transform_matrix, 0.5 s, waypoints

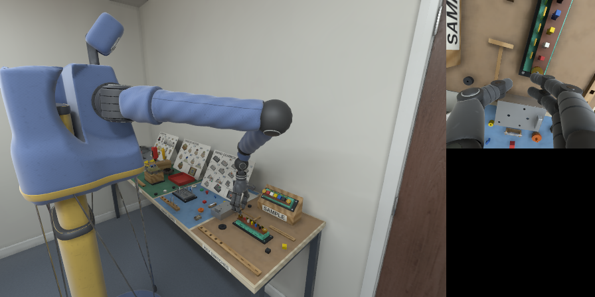R 603 -367 77, 0 0 -100, -98 -19 1, 31, tips 0 -27 176, 15 28 179, -15 25 178. Base. Camera -178 -1102 720, 64 72 -26, 75 -67 -1
matrix: 0.187 -0.982 -0.005 0.603 -0.982 -0.187 -0.001 -0.367 0.000 0.005 -1.000 0.077; gripper: 0.031; thumb: 0.000 -0.027 0.176; index: 0.015 0.028 0.179; middle: -0.015 0.025 0.178
base: 0.000 0.000 0.000

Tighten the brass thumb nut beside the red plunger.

matrix: 0.256 -0.967 -0.004 0.576 -0.967 -0.256 0.001 -0.397 -0.002 0.003 -1.000 0.062; index: 0.015 0.026 0.178
base: 0.000 0.000 0.002
